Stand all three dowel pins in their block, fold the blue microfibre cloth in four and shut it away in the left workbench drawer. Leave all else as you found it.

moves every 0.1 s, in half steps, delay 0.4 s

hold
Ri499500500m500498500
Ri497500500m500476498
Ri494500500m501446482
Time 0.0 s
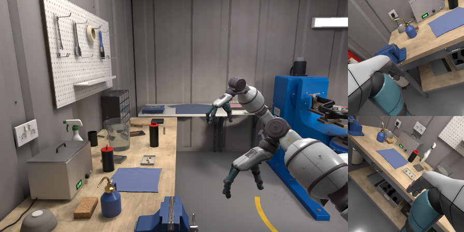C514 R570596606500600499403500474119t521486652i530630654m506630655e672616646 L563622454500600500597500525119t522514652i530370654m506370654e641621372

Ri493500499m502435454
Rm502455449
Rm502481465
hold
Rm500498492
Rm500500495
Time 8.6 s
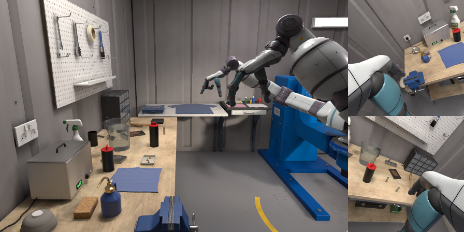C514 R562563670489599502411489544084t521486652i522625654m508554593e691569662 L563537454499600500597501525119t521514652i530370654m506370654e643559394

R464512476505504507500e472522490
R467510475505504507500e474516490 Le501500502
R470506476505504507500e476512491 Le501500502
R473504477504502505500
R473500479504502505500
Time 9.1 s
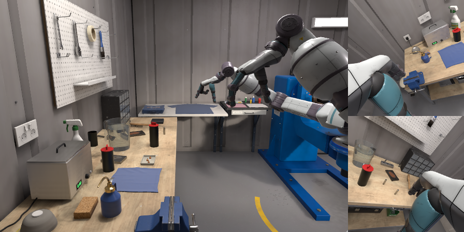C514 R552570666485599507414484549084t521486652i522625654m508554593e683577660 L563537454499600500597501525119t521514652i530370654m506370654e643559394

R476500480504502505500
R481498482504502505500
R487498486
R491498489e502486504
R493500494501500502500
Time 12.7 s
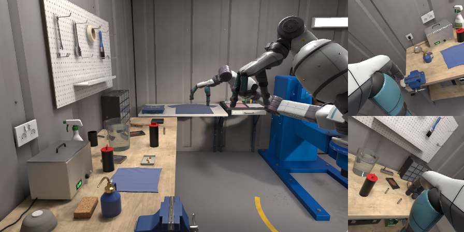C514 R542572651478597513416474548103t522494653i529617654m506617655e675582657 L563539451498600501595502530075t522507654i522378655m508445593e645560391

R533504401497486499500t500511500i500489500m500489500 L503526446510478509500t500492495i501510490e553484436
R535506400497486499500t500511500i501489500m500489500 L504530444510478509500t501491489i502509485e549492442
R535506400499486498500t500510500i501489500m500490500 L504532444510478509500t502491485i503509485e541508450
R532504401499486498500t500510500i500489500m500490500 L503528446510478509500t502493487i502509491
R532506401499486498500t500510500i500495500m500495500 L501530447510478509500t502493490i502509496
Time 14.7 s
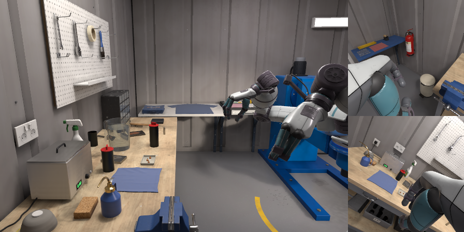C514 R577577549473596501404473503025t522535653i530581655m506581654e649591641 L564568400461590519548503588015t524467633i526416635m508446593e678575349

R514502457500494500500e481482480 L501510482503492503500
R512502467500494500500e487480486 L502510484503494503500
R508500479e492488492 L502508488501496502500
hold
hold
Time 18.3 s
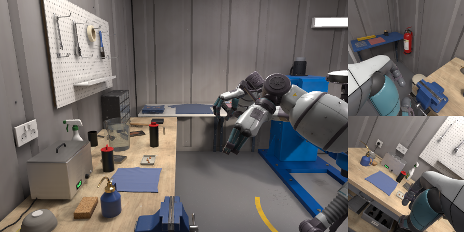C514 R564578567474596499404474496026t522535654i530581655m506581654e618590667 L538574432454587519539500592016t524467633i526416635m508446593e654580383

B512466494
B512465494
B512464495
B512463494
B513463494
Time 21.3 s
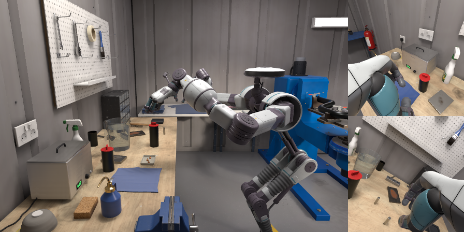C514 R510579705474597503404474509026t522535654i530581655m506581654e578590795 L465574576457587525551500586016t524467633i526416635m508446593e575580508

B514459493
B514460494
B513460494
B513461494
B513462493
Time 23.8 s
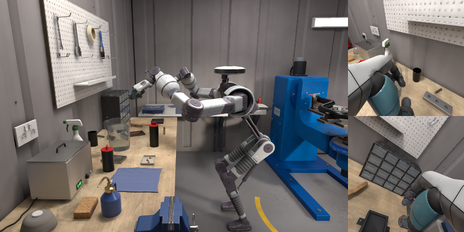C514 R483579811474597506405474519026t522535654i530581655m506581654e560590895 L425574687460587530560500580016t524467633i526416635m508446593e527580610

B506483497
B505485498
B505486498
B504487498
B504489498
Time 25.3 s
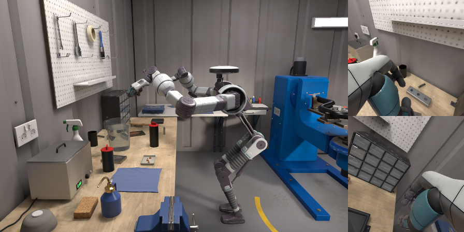C514 R479579835474596506406474521026t522535654i530581655m506581654e557590918 L418574712461587531561500579016t524467633i526416635m508446593e518580634

L470534491499496498500
L454554489499494498500
L444564485499494498500
L436576482499492498500e489526516
L433578481497492499500e486520519
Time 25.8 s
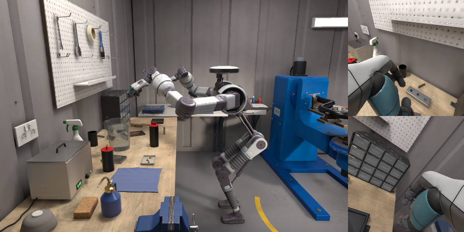C514 R479578835474596506406474521026t522535654i530581655m506581654e557590918 L417576712461587530561500579016t524467633i526416635m508446593e517580635

L430580480497492499500
L430582480497492499500
L429582481497490499500
L429584481497490499500e480526535
L429582481498490501500e479522537
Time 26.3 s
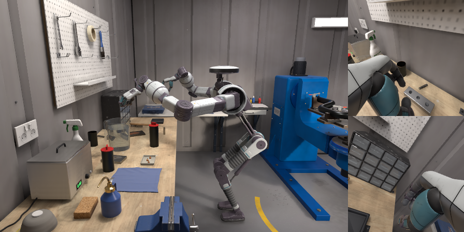C514 R479578835474596506406474521026t522535654i530581655m506581654e557590919 L401594708462588526556500583016t524467633i526416635m508446593e514586639

L430582478498492501500e478522540
L430580480500492500500e476522545
L433576481497492499500
L441570484497492499500
L449562487498492501500
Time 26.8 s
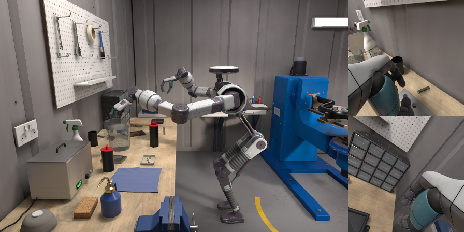C514 R479578835474596506406474521026t522535654i530581655m506581654e557590918 L382616703462590522549500587016t524467633i526416635m508446593e509593648

L460552489499494503500
L471546493499496503500
L482538495
L493532499
L499518498
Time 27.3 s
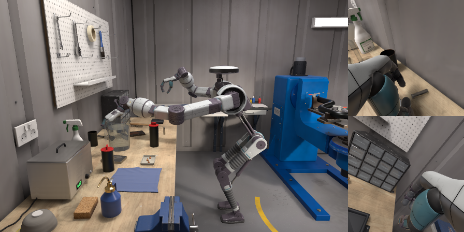C514 R479578835474596506406474521026t522535654i530581655m506581654e557590918 L365636699463591519543499590016t524467633i526416635m508446593e502599663

hold
hold
hold
L487510501e491494515
L477518501499498498500e487492532
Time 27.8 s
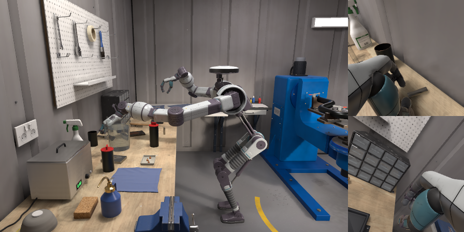C514 R479578835474596506406474521026t522535654i530581655m506581654e557590918 L363642698462591518543500590016t524467633i526416635m508446593e502602666

L470524502
L471526504
L478528501
L485528500
L493526499
L498520501
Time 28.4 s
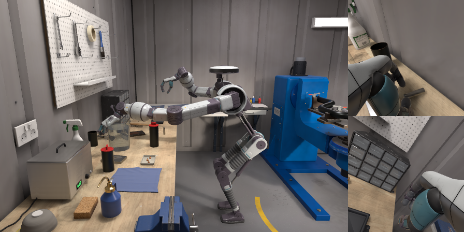C514 R479578835474596506406474521026t522535654i530581655m506581654e557590918 L359645698462591518542500591016t524467633i526416635m508446593e500601671

L500512500
hold
hold
hold
Lt500499500i500502500
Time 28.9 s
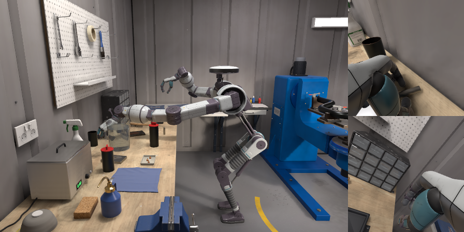C514 R479578835474596506406474521026t522535654i530581655m506581654e557590918 L356652698462591518542500591016t524467633i526416635m508446593e498603677

Lt500495500i500505500
hold
Li501505500
Li501505500
Li500505500
Lt499498500i500505500
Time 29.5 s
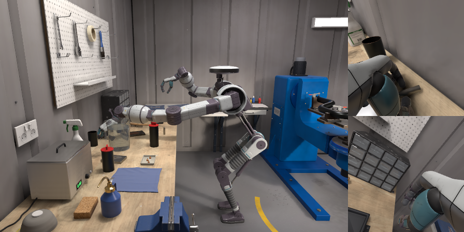C514 R479578835474596506406474521026t522535654i530581655m506581654e557590919 L356652698462591518542500591012t525465633i526419635m508446593e498603677

Lt499497500i500505500
Lt499497500i500502500
Lt500501501
Lt500498499i501503498m500500498
Lt500494497i501507496m500501496
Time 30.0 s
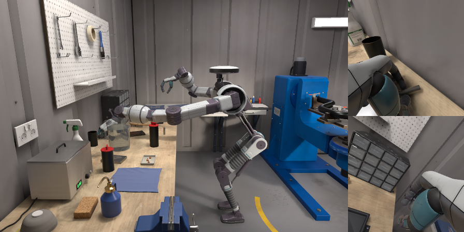C514 R479578835474596506406474521026t522535654i530581655m506581654e557590919 L356652698462591518542500591005t525461633i527427635m508446593e498603677

Lt501491496i502509495
Lm500500496
Lt501491497i502508497m500500496
Lt500494499i500505499m500500496
Lt500497500i500503500m500500496
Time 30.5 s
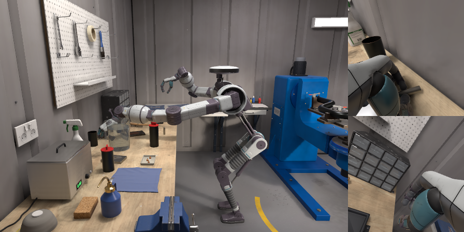C514 R479578835474596506406474521026t522535654i530581655m506581654e557590919 L356652698462591518542500591002t524460632i527429634m508446590e498603677

Lt500496499i500504498m500500496
L500504500t501494498i501505497m500500496
Lt501493497i501507496m501500497
Lt501492497m500499498
Lt501491497i501508496m500499498
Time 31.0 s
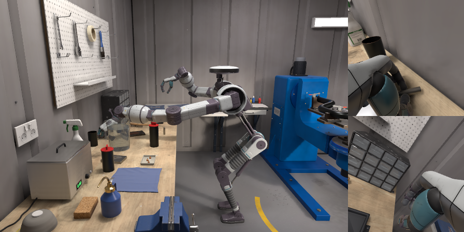C514 R479578835474596506406474521026t522535654i530581655m506581654e557590919 L356652698462591518542500591001t524460633i527429635m508446584e498603677

Lm500498498
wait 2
L499482498
L499460498497502499500
L504448498489508496500
L510454498483514492500t502495498i501506498
L512466497479518487500t502494497i501506497
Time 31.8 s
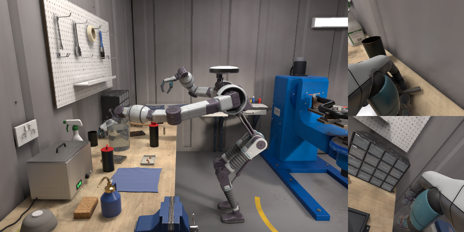C514 R479578835474596506406474521026t522535654i530581655m506581654e557590919 L356652698462591518542500591002t524459632i527429635m509444578e498603677

L511474495476520484500t502492497i501508496
L509482496473522483500i502509495
L511484495474522485500
L512482497474522485500t502490496i502510495
L513482494474522485500e499478494
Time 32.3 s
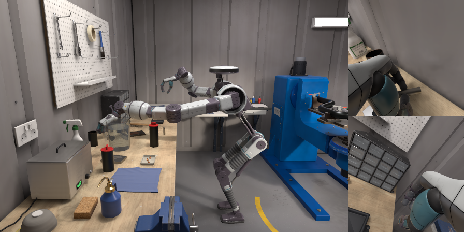C514 R479578835474596506406474521026t522535654i530581655m506581654e557590919 L357642697468594511550507586002t524459633i527429635m509444578e498598676

L512484497476522484500e498476496
L514484496476522484500
L512484497474522485500
L512484497474522485500
L512484497476522484500
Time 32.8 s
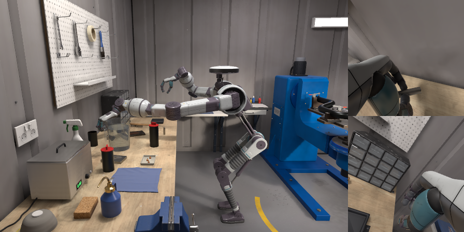C514 R479578835474596506406474521026t522535654i530581655m506581654e557590919 L361637695483598490569519570002t524459633i527430635m509444578e497592675

L514486496475522482500
L515486496473522483500
L514486498474522485500
L514484496474520485500
L514486496476520484500
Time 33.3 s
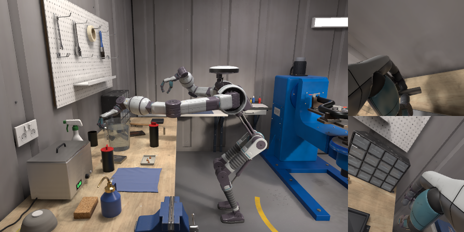C514 R479578835474596506406474521026t522535654i530581655m506581654e557590919 L364634694491595471583523551002t524459633i527430635m509444578e497589674

L514486496476522484500e506480484
L514488496476522484500
L515486496476522484500
L515488496476520484500
L513492494479518487500
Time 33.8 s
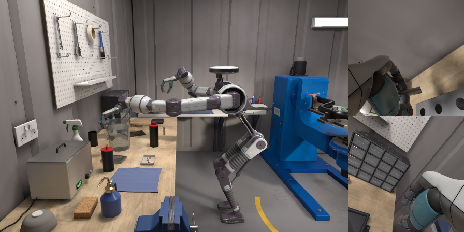C514 R479578835474596506406474521026t522535654i530581655m506581654e557590919 L368630692496587450594521528002t524459633i527430635m509444578e498586671

L510498498482516488500
L510504498484514489500
L508510499486510493500
L506520498491506495500
L502526499
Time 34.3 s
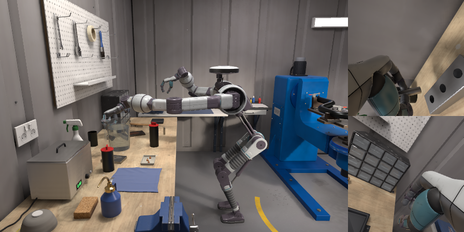C514 R479578835474596506406474521026t522535654i530581655m506581654e557590919 L372626689495573432599511504002t524459633i527430635m509444578e499582666

L500518500i501509496
L500506500500500500500
hold
hold
L500500500
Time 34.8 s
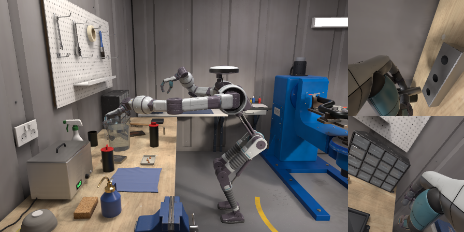C514 R479578835474596506406474521026t522535654i530581655m506581654e557591919 L374630689493567426600506497002t524459633i527430635m509444578e500583665

L500506500500502500500
L502510499e502498495
L504512498502502499500
L504508498503502501500
L504512498503502501500
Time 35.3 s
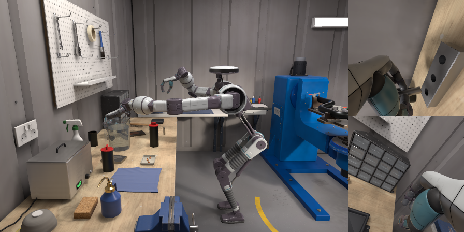C514 R479578835474596506406474521026t522535654i530581655m506581654e557590919 L374631689493567426600506497002t524459633i527430636m509444578e500584665

L501510497
L499510494
L499508492
L501504491
L501502491497500499500
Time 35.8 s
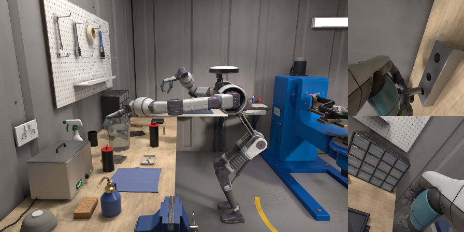C514 R479578835474596506406474521026t522535654i530581655m506581654e557590919 L374634688492568427600507495002t524459633i527430636m509444578e501584663

L500500496494500501500
L501504502487500501500
L499504509478500501500
L501506513474498500500
L500506515472498501500
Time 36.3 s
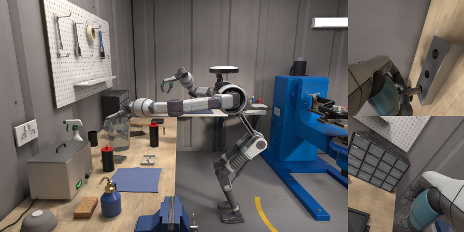C514 R479578835474596506406474521026t522535654i530581655m506581654e557590919 L374635686492567426600506495002t524459633i527430636m509444578e501585663

L500508511474498500500e485502537
L500510511480498500500
L501510508487498501500
L501512506492500501500
L500512500
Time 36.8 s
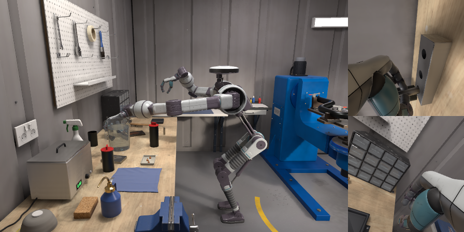C514 R479578835474596506406474521026t522535654i530581655m506581654e557590918 L374636688492551414600506494002t524459633i527430636m509444578e499587668

L499512498
L500512500
L501510502
L501506502
hold
